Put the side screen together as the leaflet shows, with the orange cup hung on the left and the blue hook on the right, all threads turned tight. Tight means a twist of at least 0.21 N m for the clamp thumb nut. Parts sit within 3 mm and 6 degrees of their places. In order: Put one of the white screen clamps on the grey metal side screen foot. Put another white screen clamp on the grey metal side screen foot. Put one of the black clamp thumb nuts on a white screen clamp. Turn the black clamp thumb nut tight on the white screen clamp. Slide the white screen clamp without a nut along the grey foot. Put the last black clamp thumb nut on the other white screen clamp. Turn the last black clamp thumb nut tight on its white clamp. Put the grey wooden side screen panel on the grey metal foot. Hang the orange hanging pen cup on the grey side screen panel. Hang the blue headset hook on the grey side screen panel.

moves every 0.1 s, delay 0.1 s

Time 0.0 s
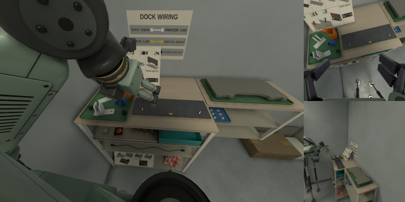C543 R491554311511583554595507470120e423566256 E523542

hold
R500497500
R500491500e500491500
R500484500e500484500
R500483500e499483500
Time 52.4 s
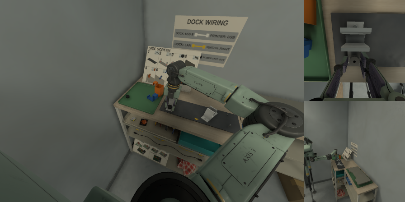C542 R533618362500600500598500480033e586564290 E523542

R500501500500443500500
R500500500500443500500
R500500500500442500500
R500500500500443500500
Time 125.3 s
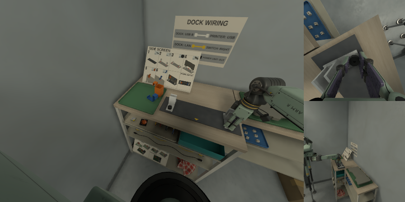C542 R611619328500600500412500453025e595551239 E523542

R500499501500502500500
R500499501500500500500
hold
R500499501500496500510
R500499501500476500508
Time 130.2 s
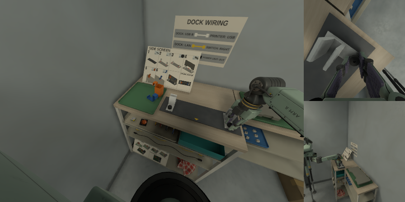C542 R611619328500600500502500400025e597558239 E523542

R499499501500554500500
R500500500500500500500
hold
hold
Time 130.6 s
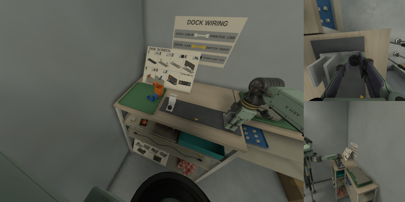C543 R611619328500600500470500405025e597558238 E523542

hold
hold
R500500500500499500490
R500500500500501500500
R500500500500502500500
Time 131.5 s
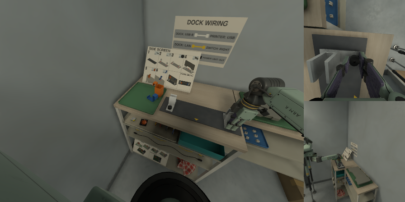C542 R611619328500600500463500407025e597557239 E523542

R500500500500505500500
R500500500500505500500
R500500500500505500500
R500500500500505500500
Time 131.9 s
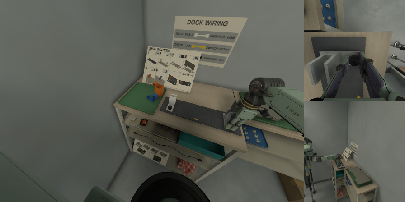C542 R611619328500600500457500410025e597557239 E523542

R500500500500505500500
R500500500500505500500
R500500500500504500500
R500500500500504500500
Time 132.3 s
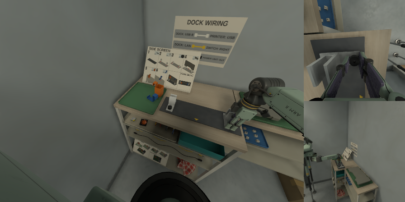C543 R611619328500600500452500412025e597556239 E523542

R500500500500505500500
R500500500500505500500
R500500500500505500500
R500500500500505500500
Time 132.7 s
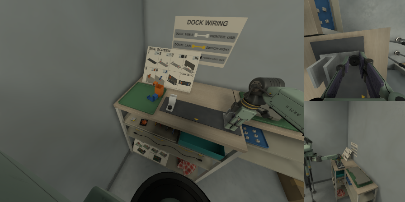C543 R611619328500600500448500415025e597556239 E523542

R500500500500500500500
hold
hold
hold
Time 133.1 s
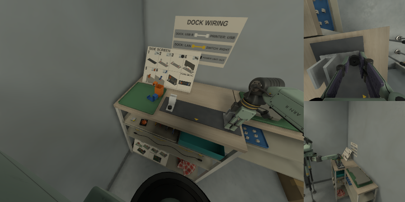C543 R611619328500600500447500415025e597556239 E523542

hold
R500500500500499500510
R500500500500499500508
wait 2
R500500500500499500500
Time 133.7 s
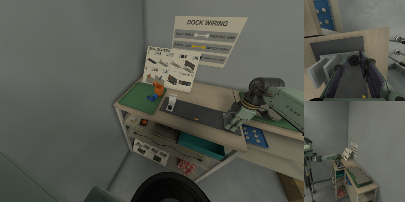C542 R611619328500600500448500415033e597556239 E523542

R500500500500485500500
R500500500500464500500
R500500500500451500500
R500500500500447500500
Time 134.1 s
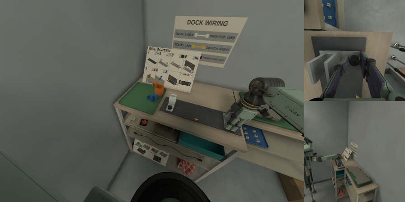C542 R611619328500600500479500402033e597558239 E523542

R500500500500446500500
R500500500500448500500
R500500500500462500500
R500500500500482500500
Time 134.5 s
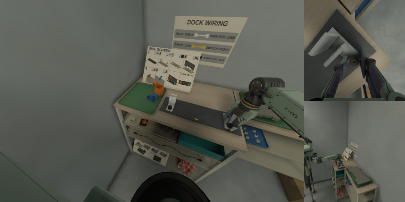C542 R611619328500600500551500414033e598562239 E523542

R500500500
hold
R500500500
R500492500
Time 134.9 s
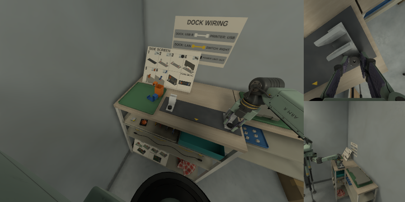C543 R611619328500600500558500418033e598562239 E523542

R500481500
R499471497503499500500
R497468494506497501503
R497471490510495502500
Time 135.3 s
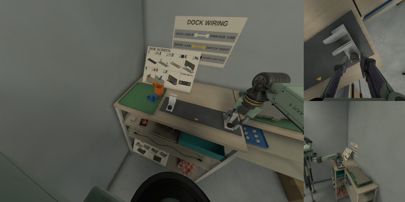C543 R611611327500600502559502419033e597558235 E523542

R495477487514494502500
R495483485515494503500
R494484485515493503500
R495487488512494503500
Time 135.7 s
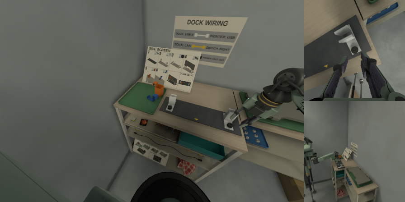C542 R609601322496598522565519426036e595562220 E523542

R496491492509496502500
R498494495505498502500
hold
hold
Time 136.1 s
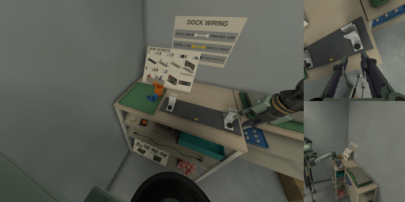C542 R607598319492594532568528433036e594566214 E523542

hold
hold
hold
B500499500
B501497500
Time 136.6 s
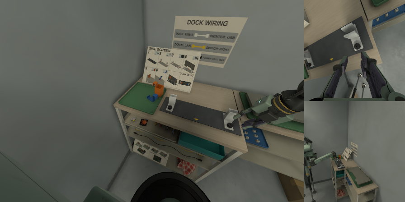C543 R607598319492594532568528432036e594566214 E523542

B501495501
B502492501
B502490502
B503487502
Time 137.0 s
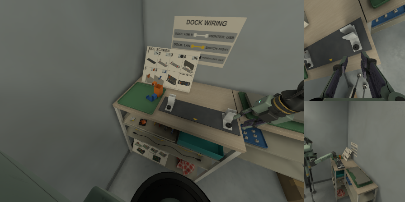C542 R607598319492594532568528432036e594565214 E523542

B503485502
B504482503
B504480503
B505477503
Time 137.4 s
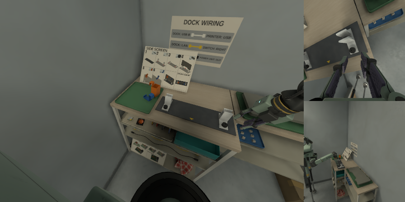C543 R607598319492594532568528432036e593565214 E523542

B506475504
B506473504
B506472504
B507470505
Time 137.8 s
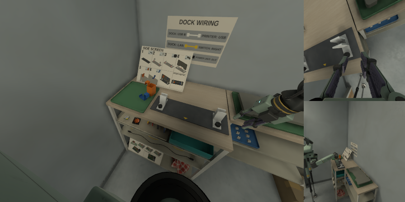C543 R607598319492594532568528432036e594565214 E523542

B507467505
B507466505
B508464505
B509462506
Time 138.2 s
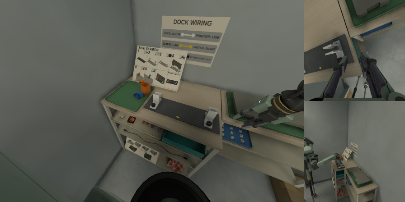C542 R607598319492594532568528432036e594566214 E523542

B509460506
B509460506
B509458507
B510457507
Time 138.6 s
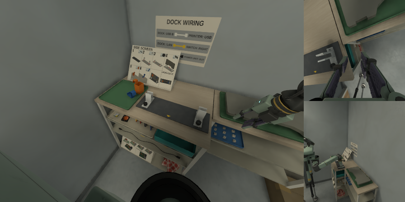C542 R607598319492594532568528432036e594565214 E523542

B510456507
B510455506
B510453507
B510453507
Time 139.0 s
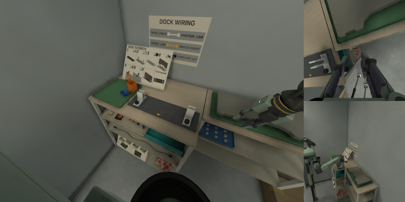C542 R607598319492594532568528432036e594565214 E523542

B510454507
B511453507
B511453507
B511452508
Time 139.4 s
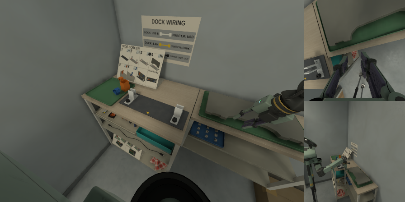C543 R607598319492594532568528432036e594565214 E523542

B511452508
B510452507
B510452507
B510453507
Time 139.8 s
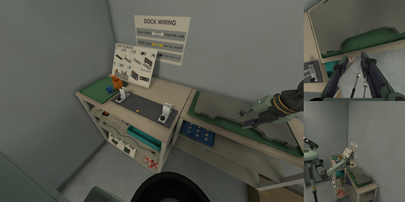C542 R607598319492594532568529432036e591566214 E523542

B510455507
B510456507
B510456507
B510456506
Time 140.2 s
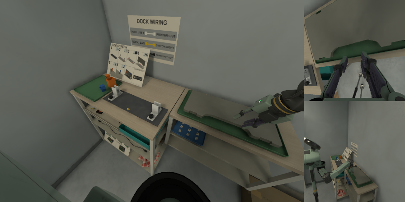C542 R607598319492594532568529432036e592565214 E523542

B510458506
B509459506
B509460506
B508461506
